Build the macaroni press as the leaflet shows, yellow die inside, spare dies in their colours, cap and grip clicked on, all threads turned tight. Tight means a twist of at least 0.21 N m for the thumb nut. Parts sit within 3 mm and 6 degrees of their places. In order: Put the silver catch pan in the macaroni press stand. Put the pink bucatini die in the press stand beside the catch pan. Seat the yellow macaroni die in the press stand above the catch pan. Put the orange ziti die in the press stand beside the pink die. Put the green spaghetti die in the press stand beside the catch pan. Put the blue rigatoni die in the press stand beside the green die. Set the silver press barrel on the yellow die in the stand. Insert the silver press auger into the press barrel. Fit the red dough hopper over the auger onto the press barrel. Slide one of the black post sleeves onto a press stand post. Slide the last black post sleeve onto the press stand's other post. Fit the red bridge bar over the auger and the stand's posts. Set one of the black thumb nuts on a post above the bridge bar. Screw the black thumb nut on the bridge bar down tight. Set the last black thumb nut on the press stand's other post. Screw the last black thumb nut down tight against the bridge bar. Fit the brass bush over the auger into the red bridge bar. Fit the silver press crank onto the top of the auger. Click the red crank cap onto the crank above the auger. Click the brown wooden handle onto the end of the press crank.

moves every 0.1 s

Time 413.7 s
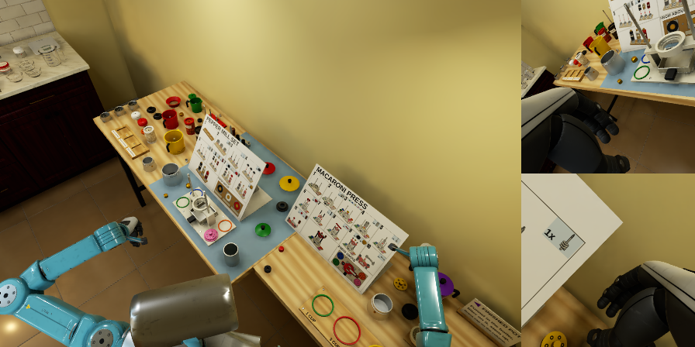C548 R631762377500600500576500564027t515526625i524568626m506568626e598724290 L387756401501600501520500402028t515475625i524431626m506432626e333723337

R500553500 L457484500500480500500
R500549500 L457485502500481501500
R500538500 L457485504500481501500
R500526500 L459485505499482501500
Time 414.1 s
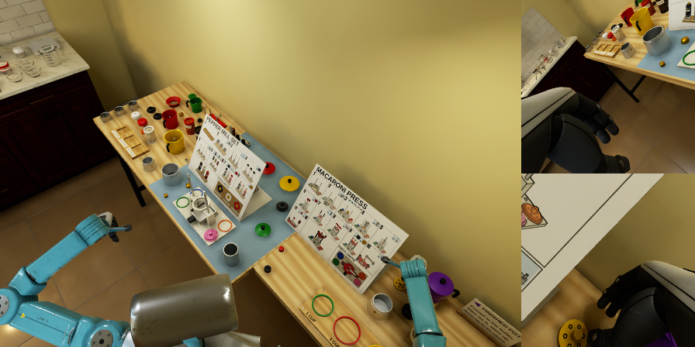C548 R631781377500600500576500564027t515526625i524568626m506568626e598727289 L369749402500600501547500412028t515475625i524431626m506432626e331724331

R499513500 L468488505500486500500
L478492504500490500500
L488496503
hold
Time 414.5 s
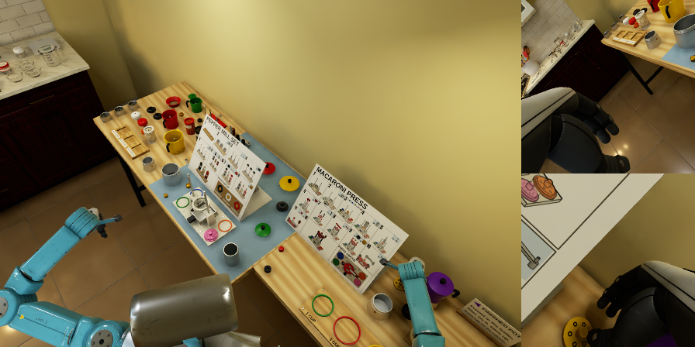C548 R631783376500600500577500564027t515526625i524568626m506568626e598727289 L361746404501600500557500418028t515475625i524431626m506432626e331724330

L500500500500500501500
hold
hold
R500506499
